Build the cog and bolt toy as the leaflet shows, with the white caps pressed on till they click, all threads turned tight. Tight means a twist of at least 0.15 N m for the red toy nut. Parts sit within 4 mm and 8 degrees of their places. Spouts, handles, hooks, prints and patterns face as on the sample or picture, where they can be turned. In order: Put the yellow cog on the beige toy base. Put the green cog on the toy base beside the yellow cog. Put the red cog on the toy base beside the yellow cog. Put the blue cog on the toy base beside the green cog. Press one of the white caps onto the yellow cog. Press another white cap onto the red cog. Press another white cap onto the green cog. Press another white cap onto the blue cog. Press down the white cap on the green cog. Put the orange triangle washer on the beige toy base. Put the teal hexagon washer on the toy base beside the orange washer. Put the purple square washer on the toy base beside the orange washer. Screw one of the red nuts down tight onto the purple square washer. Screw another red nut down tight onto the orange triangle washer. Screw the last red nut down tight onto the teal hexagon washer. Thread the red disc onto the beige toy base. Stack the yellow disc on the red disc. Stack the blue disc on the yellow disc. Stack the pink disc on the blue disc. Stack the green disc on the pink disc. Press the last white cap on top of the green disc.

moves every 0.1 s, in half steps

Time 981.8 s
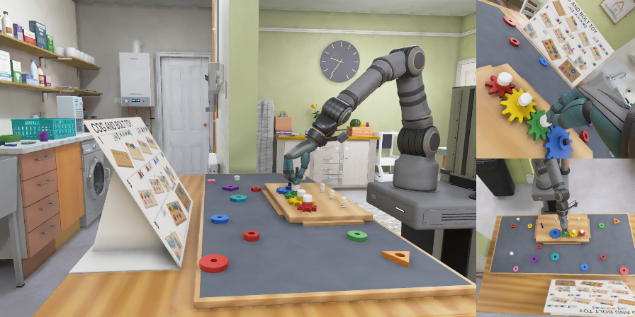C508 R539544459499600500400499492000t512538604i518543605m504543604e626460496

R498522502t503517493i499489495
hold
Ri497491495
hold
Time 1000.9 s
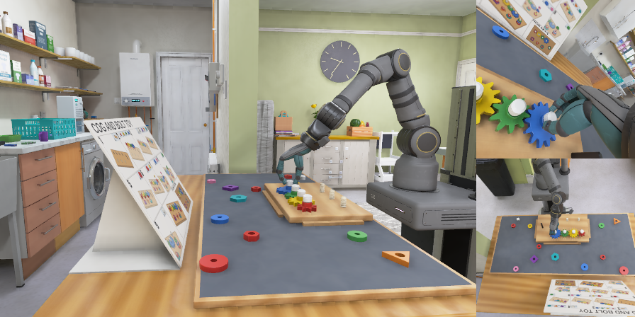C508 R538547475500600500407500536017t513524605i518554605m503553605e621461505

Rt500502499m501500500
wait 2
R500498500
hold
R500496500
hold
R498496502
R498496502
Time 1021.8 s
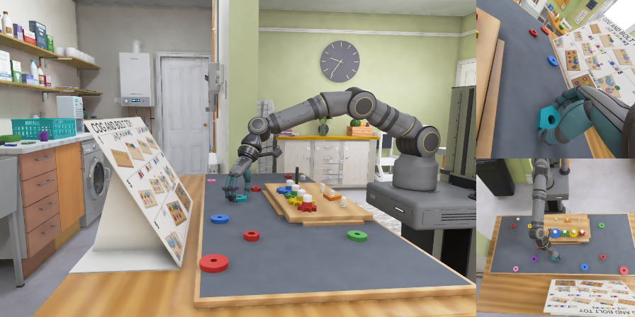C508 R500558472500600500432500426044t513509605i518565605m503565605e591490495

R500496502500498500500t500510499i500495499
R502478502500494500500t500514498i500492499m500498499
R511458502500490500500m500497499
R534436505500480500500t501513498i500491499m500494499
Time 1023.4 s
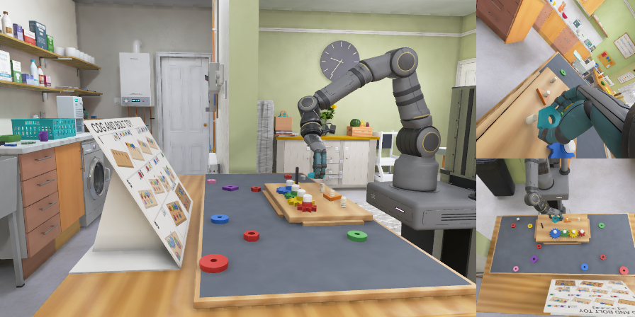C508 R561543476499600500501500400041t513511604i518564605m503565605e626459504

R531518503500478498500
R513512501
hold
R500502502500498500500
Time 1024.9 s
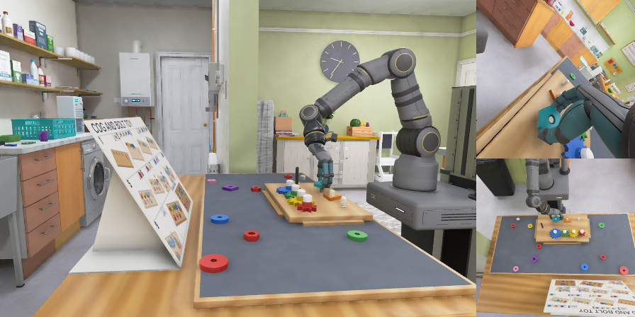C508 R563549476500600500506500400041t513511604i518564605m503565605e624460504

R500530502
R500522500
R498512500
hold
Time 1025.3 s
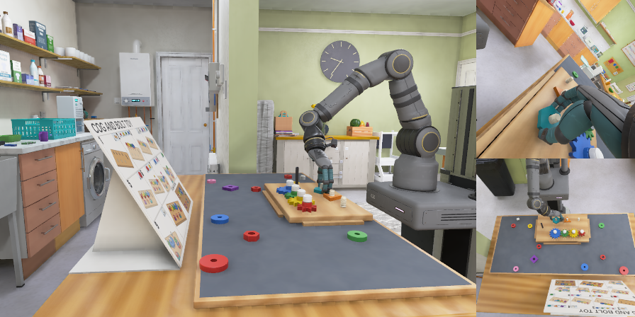C508 R563553476500600500506500400041t513511604i518564605m503565605e622461504

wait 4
R498502502
hold
hold
Rt501510499i499493499m500496499
R498500500t500503500i500498500m500499500
Rt500499500i500501500m500501500
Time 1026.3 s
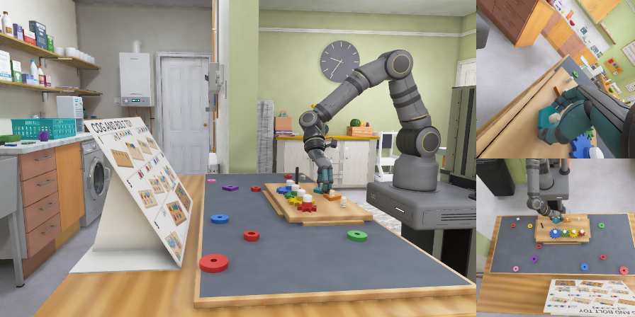C508 R562553476500600500505500400042t513510604i518565605m503565605e621461504

Rt500499500m500502500
Rt500499500i500502500m500502500
R500496502t500498500i500503500m500503500
R500478502t500495500i500508500m500506500
R500462502500502500500t500495500i500508500m500506500
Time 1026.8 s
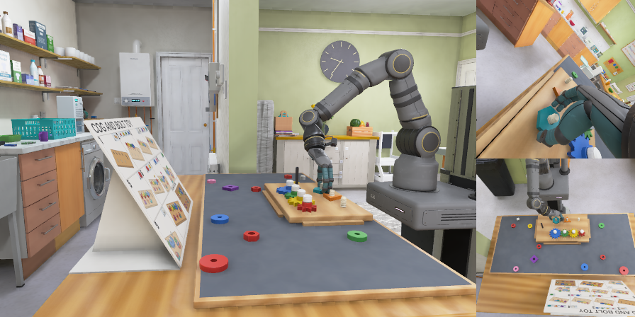C508 R563551476500600500505500400052t513507604i518571606m503571605e622460504

R496458501500510500500t500497500i500505500
R490464502500520500500
R479470505500530500500
R466476506500538500500
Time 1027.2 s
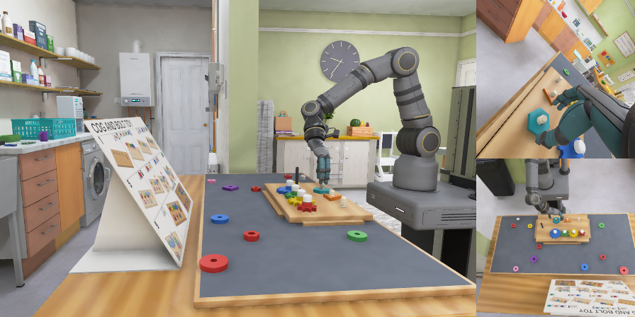C508 R560545477500600500492500400056t513505604i518574606m503573605e626459505

R453478509500542500500
R441482511500544500500
R431484513500544500500
R425486513500542500500
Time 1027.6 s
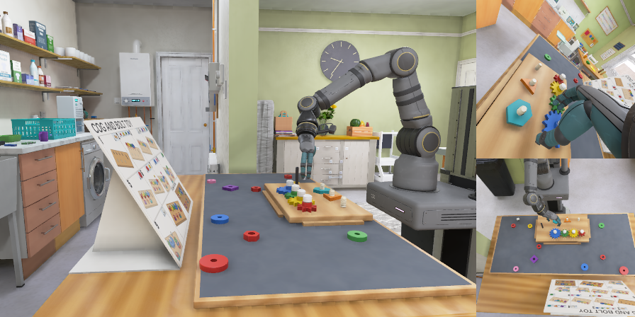C508 R549541478500600500465500406056t513505604i518574606m503573605e626459505

R421488514500542500500e472512486
R420490516500542500500e469516482
R416490517500544500500
R416492519500544502500
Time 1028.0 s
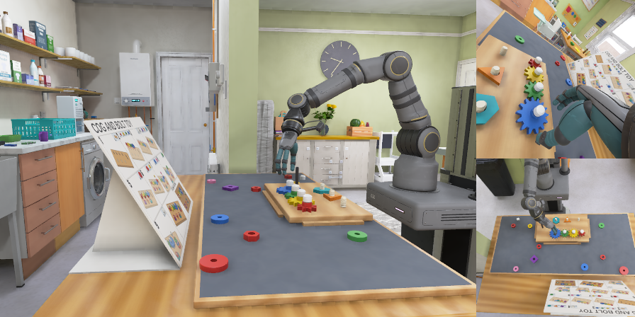C508 R533539481501600500439500421056t513505604i518574606m503573605e618463501

R416494519498544502500
R418496520500542502500
R421496522500542500500
R425496523500542502500
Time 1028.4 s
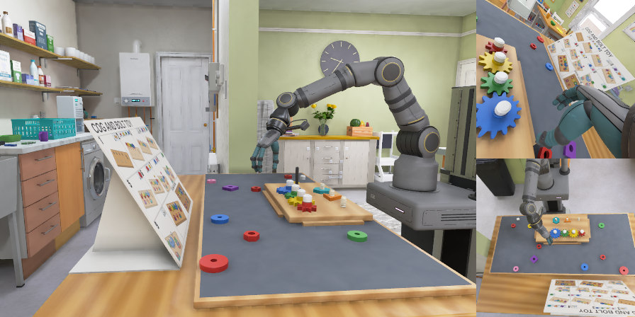C508 R520539485501600500422501438056t513505604i518574606m503573605e613466499

R432498524500544502500
R436500525500544502500
R442500523500544502500
R446502524500542502500
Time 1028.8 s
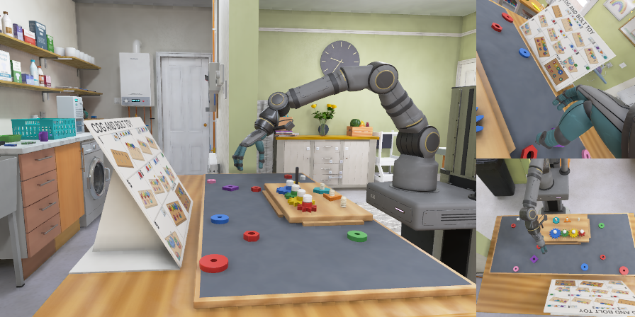C508 R508539489500600500408500461056t513505604i518574606m503573605e607471496

R453502527500542500500
R457504528500542500500
R463506529500544500500
R469508527500544502500
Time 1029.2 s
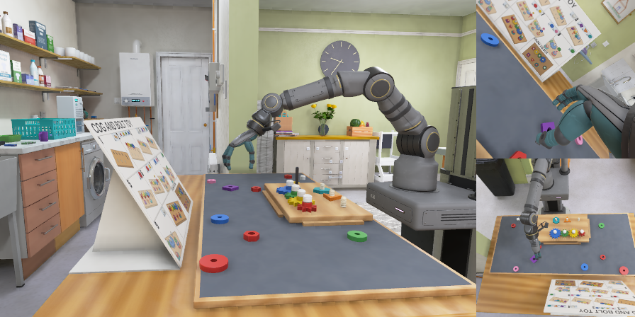C508 R501540494500600500401500487056t513505604i518574606m503573605e603476492

R473508527500544502500
R478510528500542500500
R481510527500542500500
R485512526500542500500
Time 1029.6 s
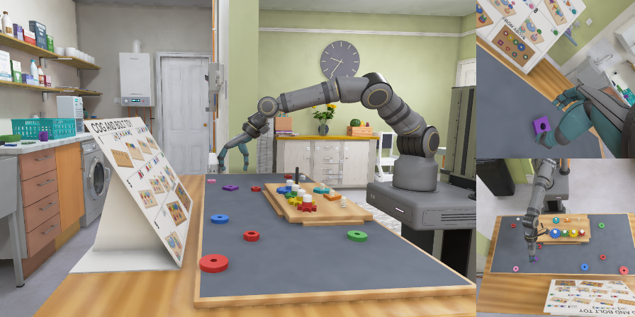C508 R497542499500600500401500514056t513505604i518574606m503573605e600482487

R487514523500544502500
R489516523500544502500
R490518521500544500500
R494520518500542500500
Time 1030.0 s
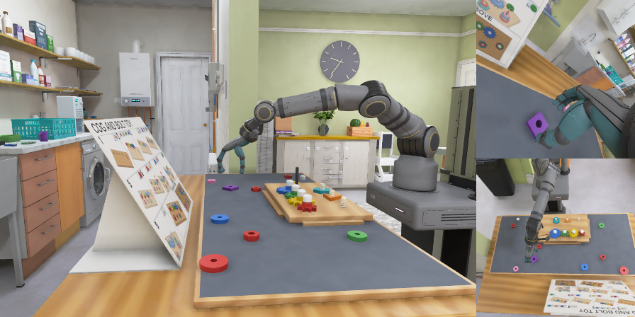C508 R495545502500600500409500541056t513505604i518574606m503573605e597488483

R495524513500540500500
R496524511500538500500
R498520509500530500500
R499514504500522500500
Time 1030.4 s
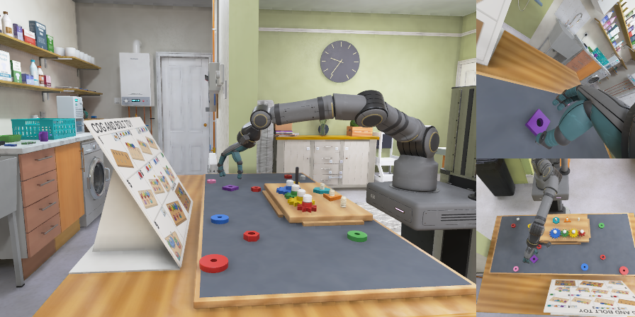C508 R494549504500600500420500560056t513505604i518574606m503573605e595495481

R500508502
R500504502500506500500
hold
hold
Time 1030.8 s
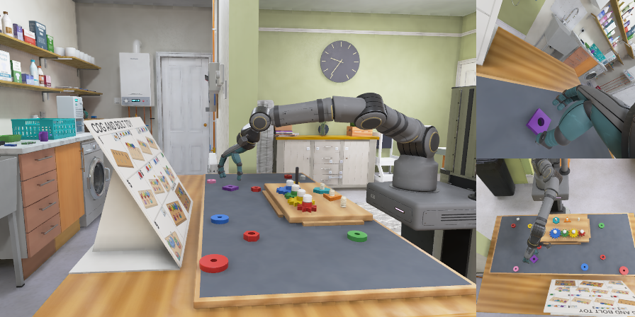C508 R494550504500600500422500563056t513505604i518574606m503573605e594497480

hold
hold
R498516502t500503500m500499500e499512494
R498534502t500507500i500497500m500498500
R498542500t500502500i499500500m500499500
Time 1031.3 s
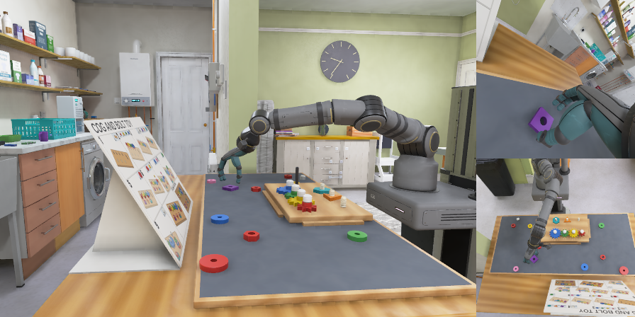C508 R494553504500600500422500563051t513508604i518573606m503572605e594498480

R500536500t500506500i500496500m500498500
R500524500t500498500i500499500m501500500
R500514502m501500500
Rm500501500
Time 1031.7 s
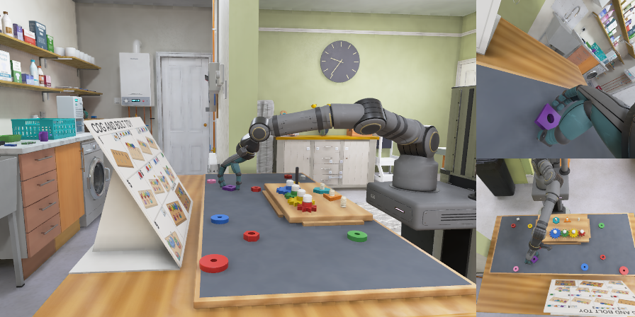C508 R494558504500600500422500563051t513508605i518571606m504572605e593500479

hold
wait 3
R500500500t500505500i500496500m500495500
hold
Rt500505500i500495500m500495500
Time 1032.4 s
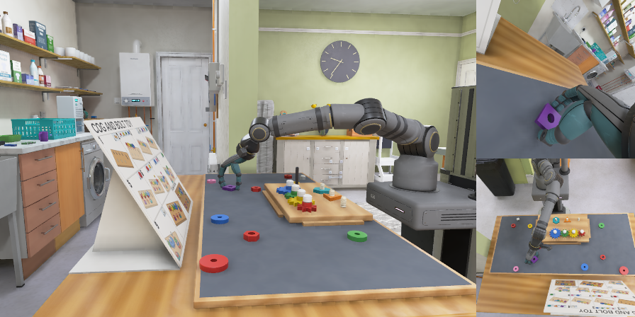C508 R494558504500600500422500563046t513510605i518569606m503569605e593501479

R500500500t500504500i500495500m500495500
Rt500504500i500495500m500495500
Rt500504500i500494500m500495500
Rt500504500i500494500m500495500
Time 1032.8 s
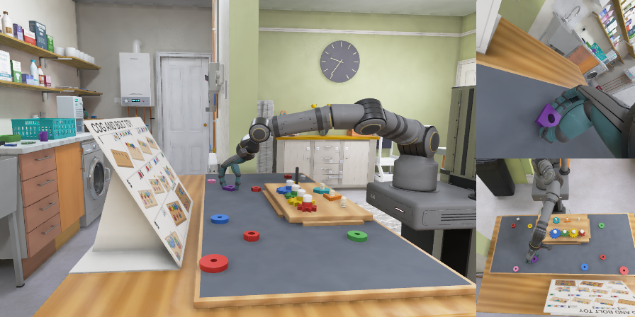C508 R494558504500600500422500563036t513513605i518562606m504562606e593501479

Rt500502500i500498500m500499500
Rt500507499i500496499m500499499
R502496500500498500500t501512498i500494498m500498499
R504480499500496500500t501513498i500493498m500497499
R508460492500490500500t501514497i499491498m500495499
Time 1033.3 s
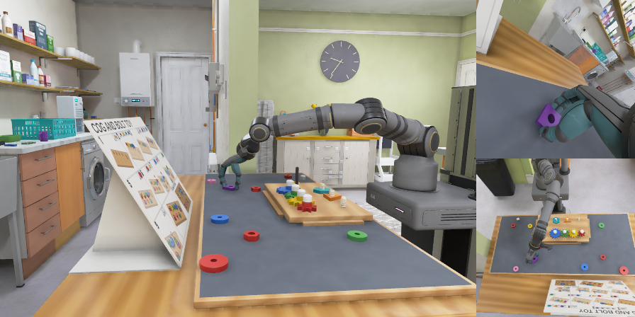C508 R494557504500600500422500562035t513515604i518562605m503563605e593500479

R527446473500482500500t501513498
R548442450500476500500
R567448432500474500500
R575458424500474500500
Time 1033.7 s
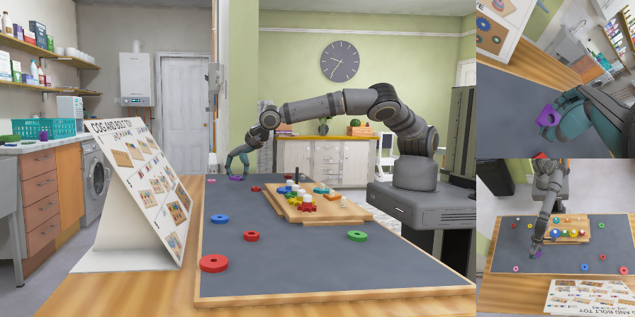C508 R501547496499600500414499551035t513515604i517562605m503563605e602489474

R580470418500476498500
R582476418500478498500e585450467
R584482418500480498500
R586486417500480500500
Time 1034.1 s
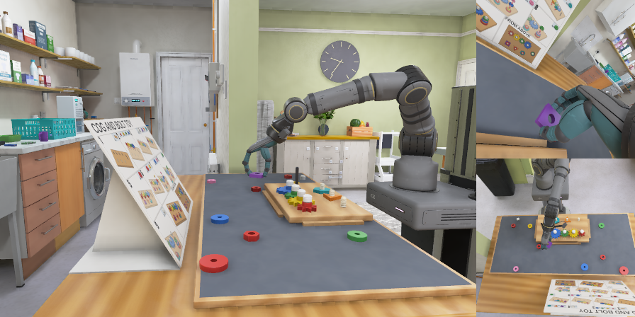C508 R516542481499600500408499538035t513515604i517562605m503562605e618478468

R586490419500480500500
R588492419500480498500
R587492421500480498500
R589496423500480498500
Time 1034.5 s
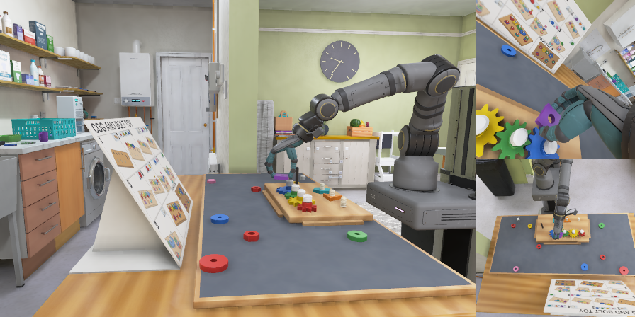C508 R532541466499600500404499526035t513515604i517562605m503562605e634472466

R590498424500480498500
R592500424500480498500
R592502424500478498500
R590506424502476500500
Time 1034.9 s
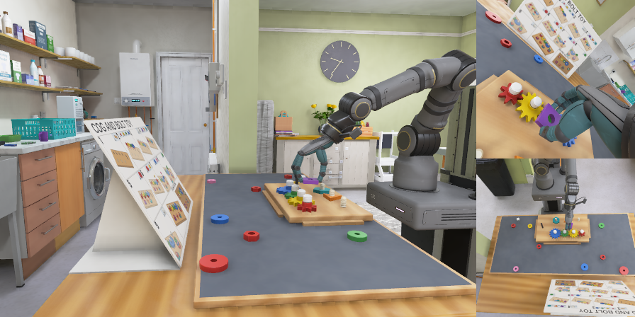C508 R551541450500600500401500511035t513515604i517562605m503562605e651468468

R587510429500476500500
R578514437500474500500
R556514457500478498500
R530514477500484498500
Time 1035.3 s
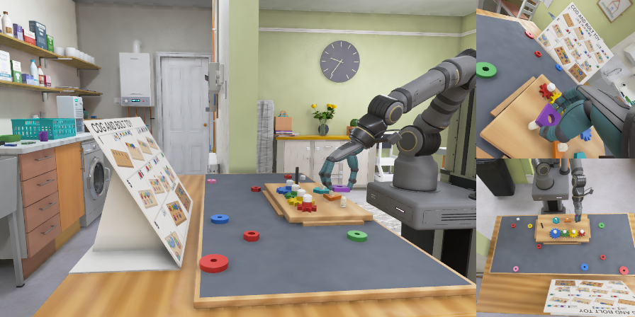C508 R563543440499600500400499498035t513515604i517562605m503562605e657467470

R510508492500490498500
R503504497
Rt500513498
hold
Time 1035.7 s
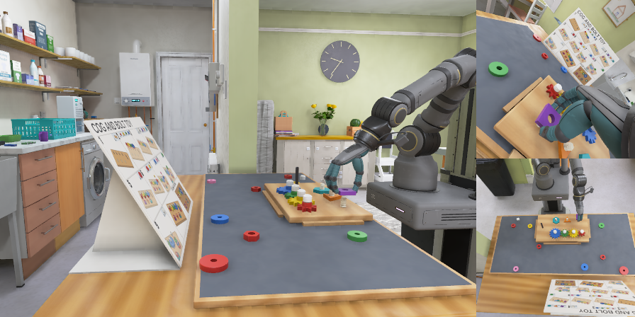C508 R565544438500600500400500493035t513515604i517562605m503562605e657467471

R498500502
hold
hold
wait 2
R495506503502500500500
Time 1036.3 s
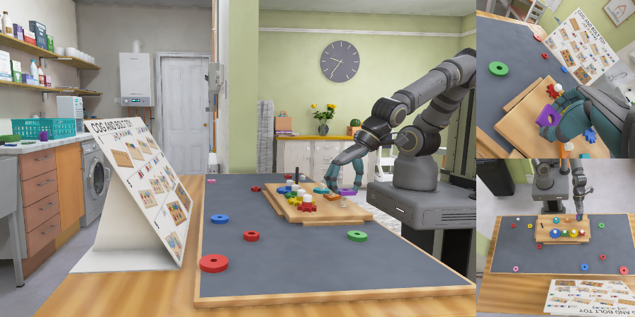C508 R565544438500600500400500493035t513515605i517562605m503562605e657467471

R493514504506500499500
R493518504506500499500
R496518501506500499500
R498522500
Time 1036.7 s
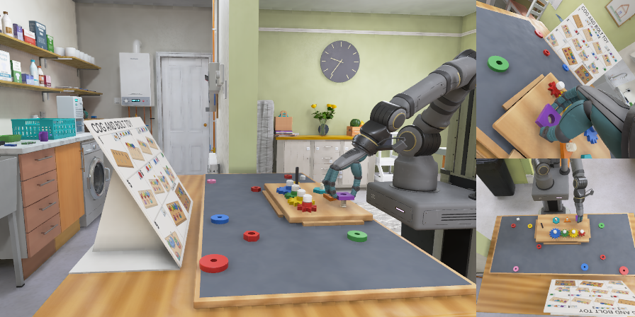C508 R564548439501600504400501493035t513515605i517562605m503562605e656468469

R498528500
R498528502
R498524502
R498514502
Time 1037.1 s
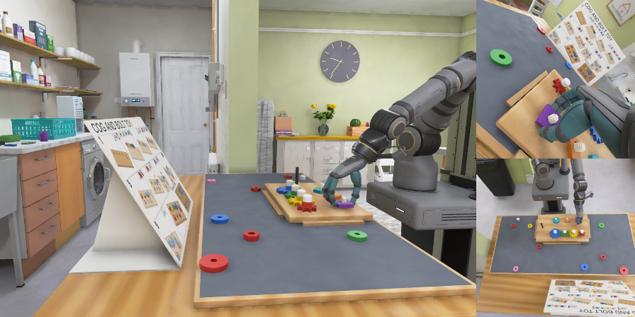C508 R564553438501600504400501493035t512515605i517562605m503562605e655470466

R498508502
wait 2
Rt500510498i500494499m500497499
R498498502t500503500i500498500m500499500
Rt500499500i500501500m500501500
Rt500499500i500501500m500501500
Rt500498500i500502500m500502500
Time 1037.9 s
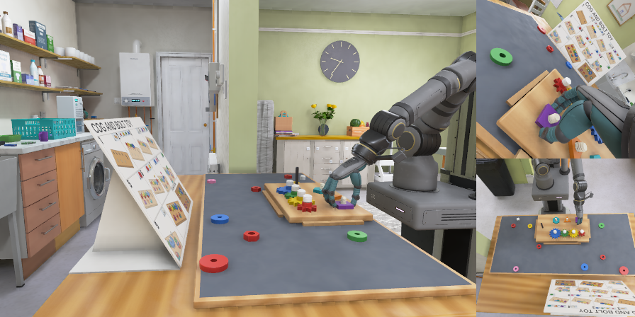C508 R564553438501600504400501493038t512513605i517563605m503564605e655470466

R498496502t500498500i500502500m500503500
R498480502t500495500i500506500m500506500e511502502
R497460503t500495500i500507500m500506500e512496510
R486454503502488500500m500505500
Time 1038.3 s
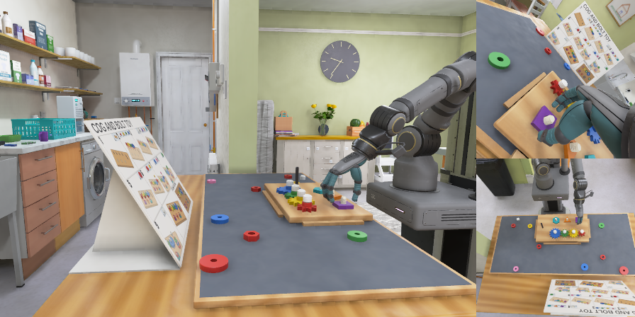C508 R564549439501600504400501493049t512508605i517569605m503570605e656470467

R467456507500476498500
R434464517500466498500
R403468524498462498500
R382474531498462500500
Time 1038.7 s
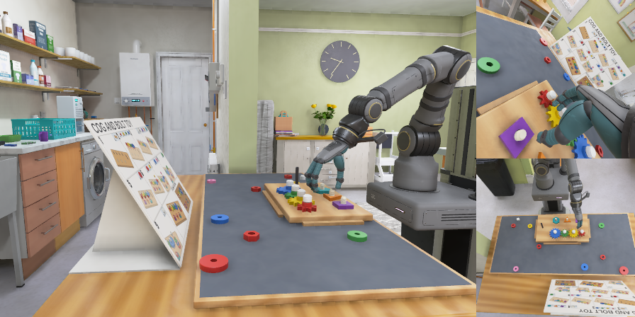C508 R551543441501600504404502473051t512507605i517571605m503571605e645464474

R373476535496462501500
R373482539496464501500
R375486545494464499500
R378490552496464499500e393540524
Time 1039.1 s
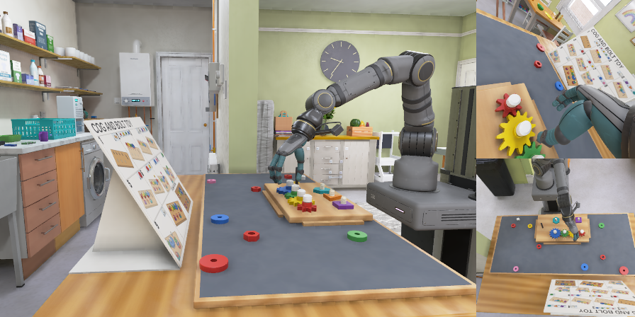C508 R529539448501600503413502452051t512507605i517571605m503571605e624466481

R383494561496462499500e394550528
R395498573496458501500
R411500588496456501500
R438504600496456501500
